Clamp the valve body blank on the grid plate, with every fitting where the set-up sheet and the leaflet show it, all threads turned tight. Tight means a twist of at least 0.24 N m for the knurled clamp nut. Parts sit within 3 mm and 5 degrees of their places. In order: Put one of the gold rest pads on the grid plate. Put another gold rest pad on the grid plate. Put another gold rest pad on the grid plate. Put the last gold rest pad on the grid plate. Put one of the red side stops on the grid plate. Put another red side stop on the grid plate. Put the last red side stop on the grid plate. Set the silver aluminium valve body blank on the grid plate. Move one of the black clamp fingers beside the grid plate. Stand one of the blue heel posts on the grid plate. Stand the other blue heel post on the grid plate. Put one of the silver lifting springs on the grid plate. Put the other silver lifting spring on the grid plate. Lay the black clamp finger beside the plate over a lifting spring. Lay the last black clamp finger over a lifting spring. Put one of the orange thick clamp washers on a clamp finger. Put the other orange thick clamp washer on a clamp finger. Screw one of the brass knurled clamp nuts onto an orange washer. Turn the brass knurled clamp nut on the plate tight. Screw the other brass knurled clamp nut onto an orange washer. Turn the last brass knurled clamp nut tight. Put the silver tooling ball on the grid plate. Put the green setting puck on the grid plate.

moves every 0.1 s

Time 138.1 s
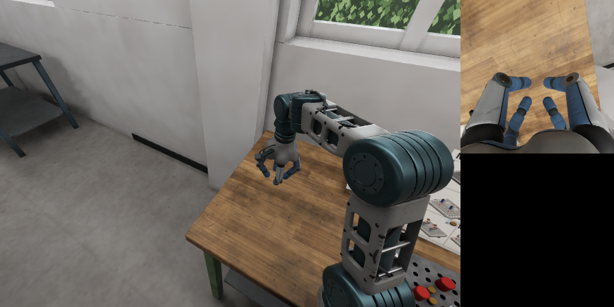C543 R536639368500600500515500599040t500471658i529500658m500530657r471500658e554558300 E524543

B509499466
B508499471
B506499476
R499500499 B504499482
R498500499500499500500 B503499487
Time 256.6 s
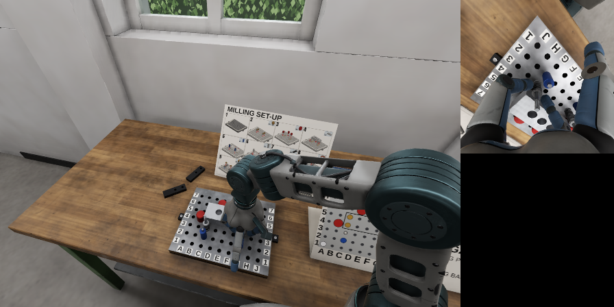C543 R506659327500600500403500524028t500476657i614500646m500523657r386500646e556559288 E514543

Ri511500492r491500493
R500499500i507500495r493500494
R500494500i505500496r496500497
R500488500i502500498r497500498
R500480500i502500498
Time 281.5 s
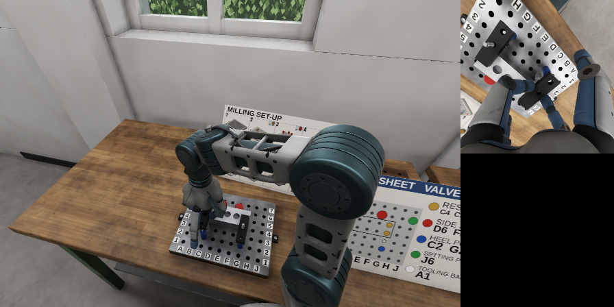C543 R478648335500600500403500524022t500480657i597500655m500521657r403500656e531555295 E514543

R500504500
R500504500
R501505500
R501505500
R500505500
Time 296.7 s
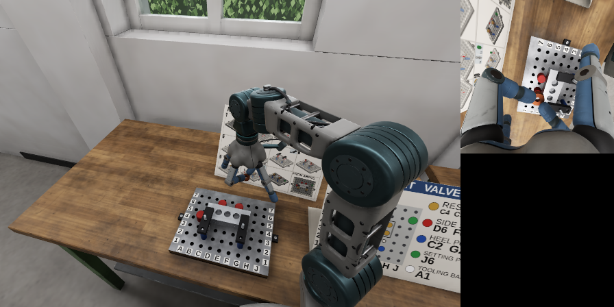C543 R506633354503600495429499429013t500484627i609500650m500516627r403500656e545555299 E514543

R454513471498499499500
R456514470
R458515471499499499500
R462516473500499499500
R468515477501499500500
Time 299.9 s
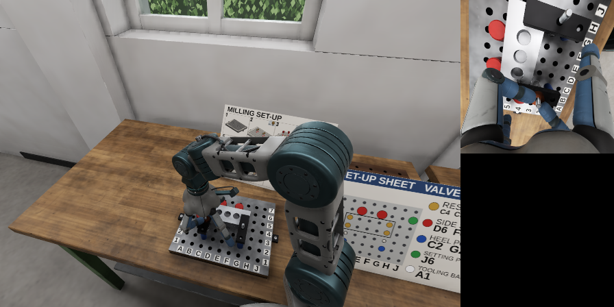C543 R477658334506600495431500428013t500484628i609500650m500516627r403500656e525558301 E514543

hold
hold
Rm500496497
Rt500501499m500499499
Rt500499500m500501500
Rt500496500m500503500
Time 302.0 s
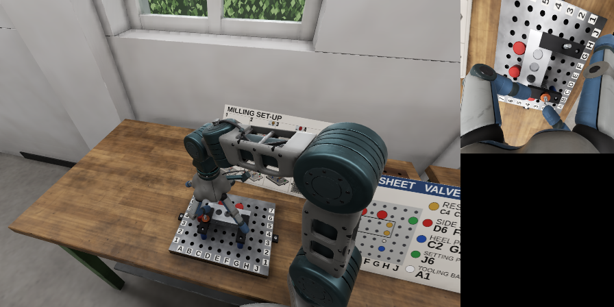C543 R486645341504600499433502425033t500474628i624500639m500526627r376500638e535555297 E514543

R544483529505497502500
R545483529505497502500
R545484529506498502500
R546485529506498502500
R548487528506499502500
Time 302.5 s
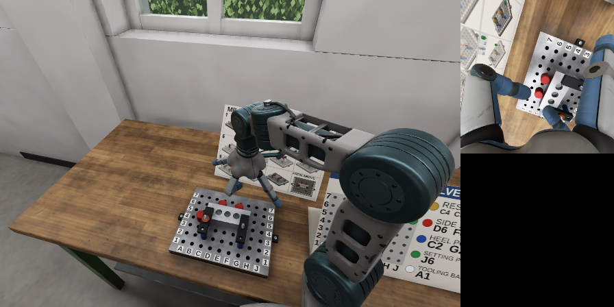C543 R510637357499600509437506422033t500474628i624500639m500526627r376500638e550554293 E514543

R548488527506500502500
R549488525506501502500
R549488524506502503500
R551489522506503503500
R553490519505503503500
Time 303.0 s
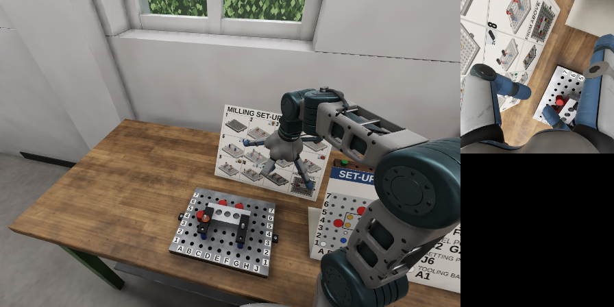C543 R537630370494598519435511425033t500474628i624500639m500526627r376500638e561554290 E514543

R553490516505503503500
R554491513504503503500
R555491509504504503500
R556492505503504503500
R556492500502503503500
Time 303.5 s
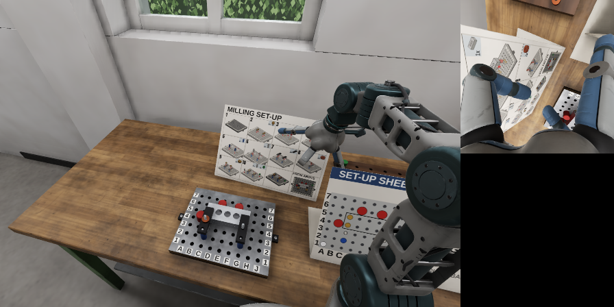C543 R566625377490596527430512429033t500474628i624500639m500526627r376500638e571554288 E514543

R556493496502503502500
R555494492501503502500
R555495488499503502500
R555498486498504501500
R553501485497504500500
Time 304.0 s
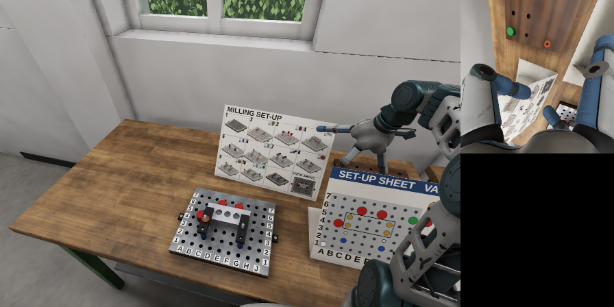C543 R596622372488595527426510434033t500474628i624500639m500526627r376500638e582556287 E514543

R548506485496505500500
R543512487494506500500
R533520491492508499500
R522526497491510499500
R509534504490511498500
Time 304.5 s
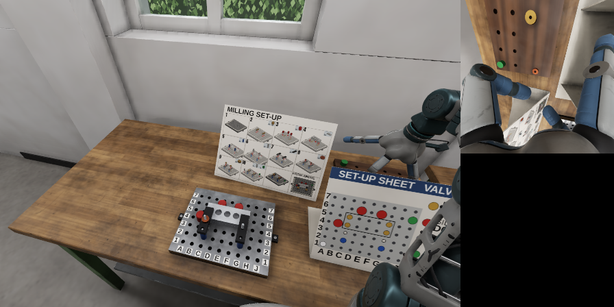C543 R616631366491598517418503443033t500474628i624500638m500526627r376500638e591559292 E514543

R501542510489513497500
R493548515489514496500
R487549518489514495500
R485546517490512494500
R485540516492510495500
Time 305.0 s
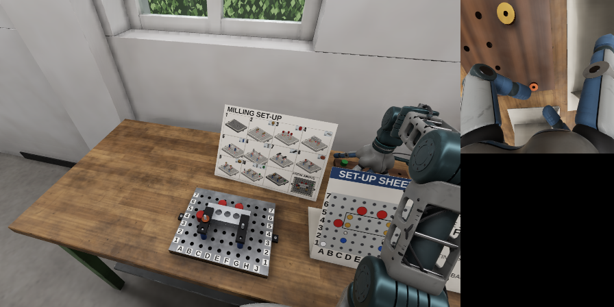C543 R614655372498600498407498464034t500474628i624500638m500526627r376500638e588566310 E514543

R487533512495508496500
R490527508497505497500
R494519504499502498500
R498511502
R500506500
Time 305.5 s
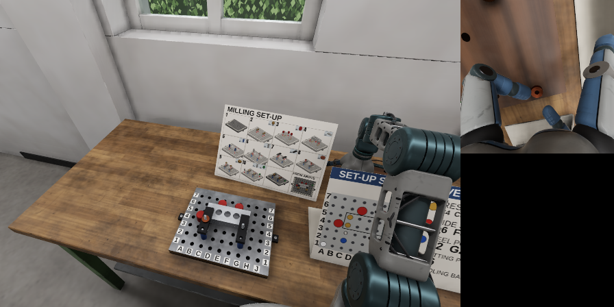C543 R610668376502600493404500472034t500474628i624500638m500526627r376500638e586572320 E514543

R500503500500500500500
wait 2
R500500500
hold
R500501500
R500504500
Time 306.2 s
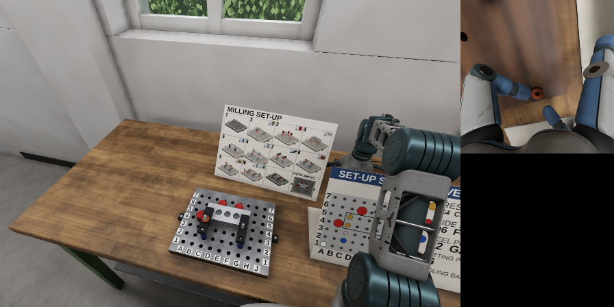C543 R610669376502600493404500472034t500474628i624500638m500526627r376500638e586572320 E514543

R500507500
R500508500
R500508499
R500507499
R500506500
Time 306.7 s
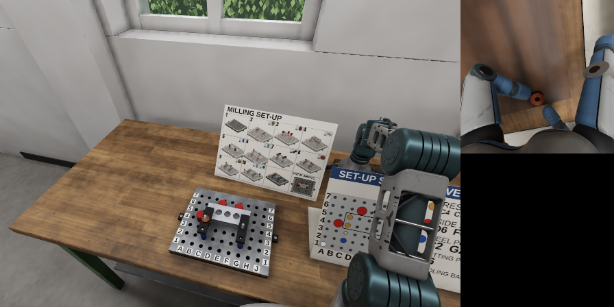C543 R610673376502600493404500472034t500474628i624500638m500526627r376500638e587573321 E514543

hold
hold
Rt500505500m500495500
hold
Rt500505500m500495500
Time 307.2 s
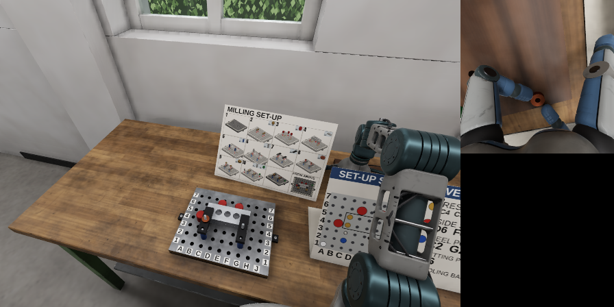C543 R610673376502600493404500472025t500478628i624500638m500522627r376500638e587573321 E514543

Rt500505500m500495500
Rt500505500m500495500
Rt500505500m500495500
Rt500501500m500498500
Rt500501498m500499498
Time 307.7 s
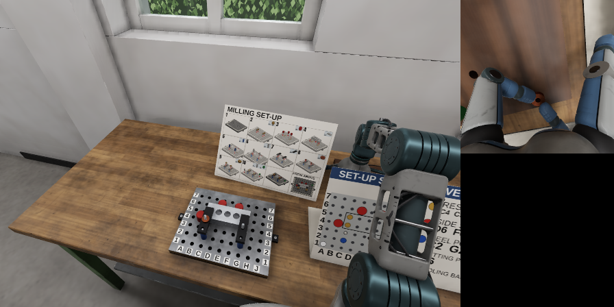C543 R610673376502600493404500472016t500483628i624500638m500518628r376500638e587573321 E514543

Ri497500502m500497497r503500502
Ri495500504r505500504
Rt500501500i493500506r507500506
R500501500i493500505r507500505
Ri493500505r507500505
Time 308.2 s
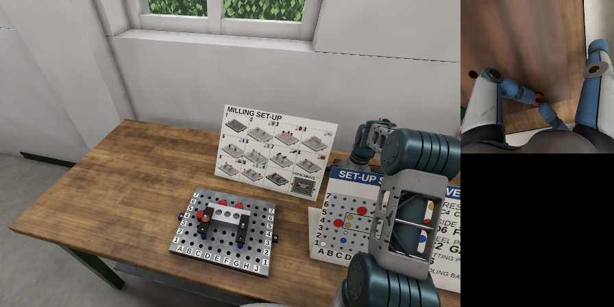C543 R610673376502600493404500472015t500483626i616500645m500517627r384500645e587573322 E514543

R500499500i494500505r507500505
R500493500i495500503
R500484500
R500472499t500502499i498500501m500497499r504500503
R501463498501499500500t500502499i495500503m500497499r506500503
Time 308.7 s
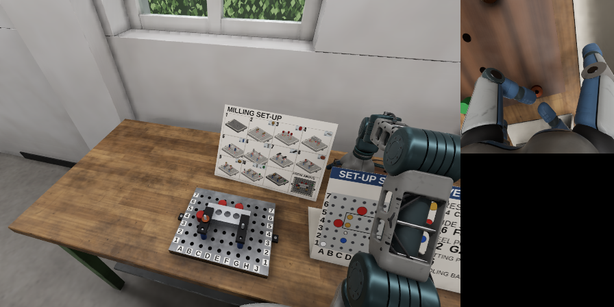C543 R610664376502600493404500472010t500485626i610500649m500514625r391500650e586571319 E514543

R502465497502498500500t500504501i514500489m500497502r486500489
R502481497m500497503
Rt500504501m500497502
Rt500505501m500496501r494500495
R500499500t500491500i502500499m500509500
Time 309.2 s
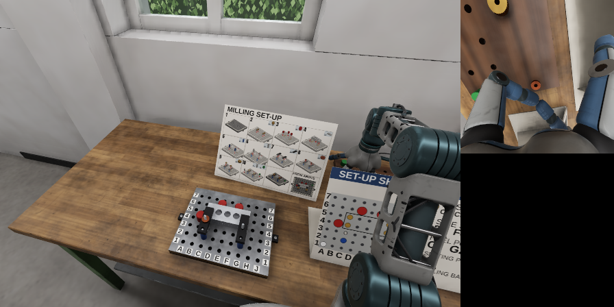C543 R610657375502600495405501470000t500491628i623500638m500510627r376500638e585568315 E514543

R500495500501499500500t500484500m500517500
R500495501501497500500t500485500
R499500501501494501500t500492500m500509500
R499506501501492501500
R499509502502491501500
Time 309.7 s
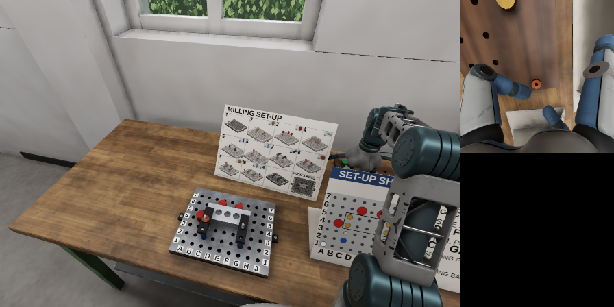C543 R610658376502600497408500461034t500474628i624500638m500526628r376500638e585567314 E514543

R499509502502491502500
R499509501502492501500
R500511501502494501500
R499516501501496501500
R500519501
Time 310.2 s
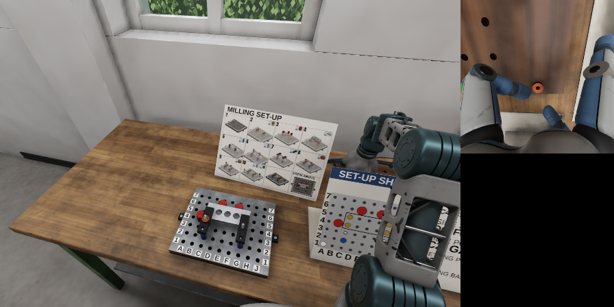C543 R610665376500600499413499451034t500474628i624500638m500527628r376500638e587569315 E514543

R500516500
R500510500
R500505499
R500503500
hold
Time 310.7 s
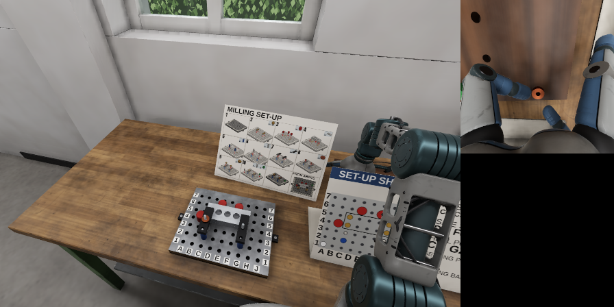C543 R610669376500600499413499451034t500474628i624500638m500527628r376500638e588570317 E514543

hold
R500501500501500499500
R500503499
R500508499
R500512500
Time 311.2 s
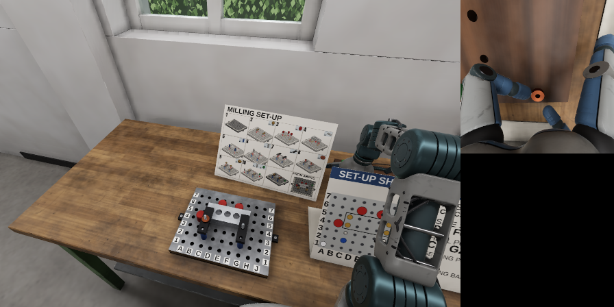C543 R610671376501600500413501451034t500474628i624500638m500527628r376500638e588570317 E514543

R500511500
R500506500
hold
R500501500
hold
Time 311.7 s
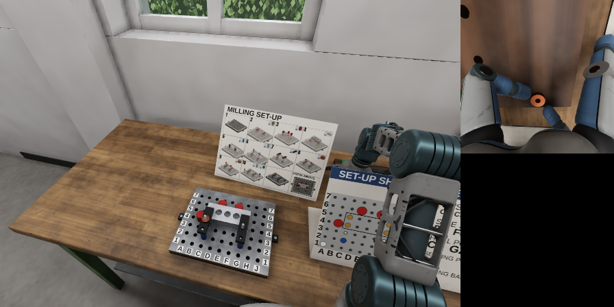C543 R610674376501600500413501451034t500474628i624500638m500527628r376500638e588571318 E514543

hold
Rt500505500m500495500
hold
Rt500505500m500495500
Rt500505500m500495500
Rt500505500m500495500
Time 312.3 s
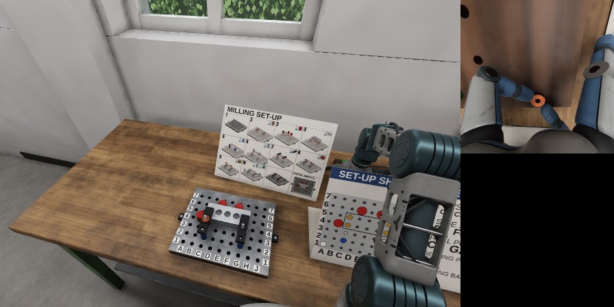C543 R610674376501600500413501451022t500480628i624500638m500521628r376500638e588572318 E514543

Rt500505500m500495500
Rt500500499m500499499
Rt500501498i499500501m500498497r502500502
Ri496500503m500497496r505500504
Rt500502498i495500505r506500505
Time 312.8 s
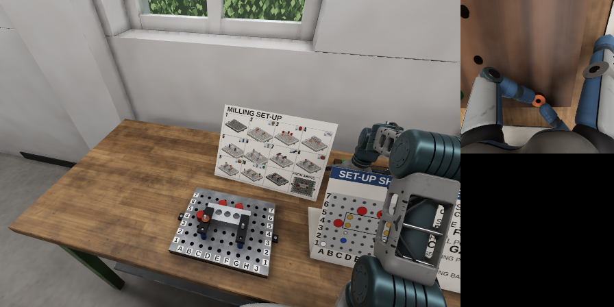C543 R610674376501600500413501451017t500482627i622500640m500518626r378500640e588571318 E514543

Rt500502499i494500505m500497499r506500505
Ri493500505m500498500r507500505
Ri496500503r507500505
Ri495500503r507500505
Ri495500504
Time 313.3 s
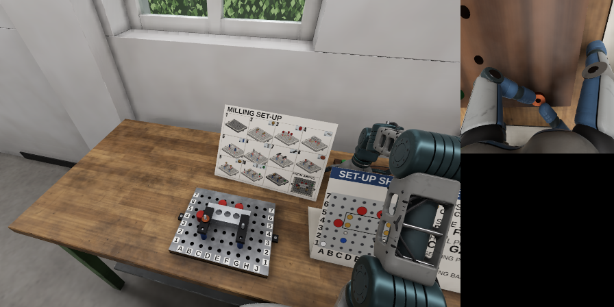C543 R610674376501600500413501451015t500483626i614500646m500517626r388500647e588571318 E514543

hold
R500500500
Ri500500499
R500499500i502500498
Ri501500499m500498499
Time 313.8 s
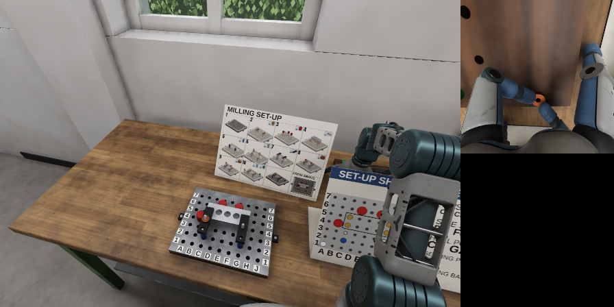C543 R610673376501600500413501451015t500483626i611500648m500517626r390500649e588571318 E514543

R500499500i498500501r501500500
Rt500502500i496500503m500498499r502500501
Rt500502499i494500504m500497498r504500503
Rt500503499i493500504r506500503
Rt500503498m500496497r507500504
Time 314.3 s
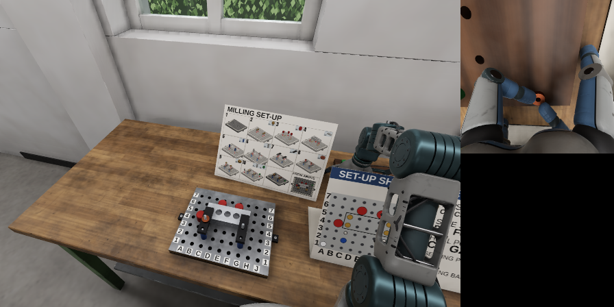C543 R610673376501600500413501451014t500484627i606500652m500517627r394500652e588571317 E514543

Ri495500503
R500499500i495500503m500495497r505500503
R500494500i495500502r504500502
R500489500500499500500i497500501
R500484499
